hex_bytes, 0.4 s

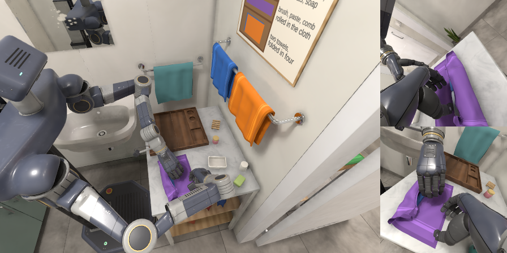R 10 798 358, -30 95 -7, -23 0 97, 44, tips 15 17 125, 21 76 125, 4 76 125, -13 77 122, -28 78 109. L -91 814 433, 24 96 10, -48 3 88, 44, tips 15 -18 124, 21 -76 125, 4 -76 125, -12 -76 122, -27 -79 109. Base. Camera 850, -1 74 67, 100 1 0

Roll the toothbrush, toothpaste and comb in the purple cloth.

8008008008017EE8008A58008008008008008008008008008008008008008008007C481A7AE8008578388A8800800800800800800800800800800800800800800800800800800
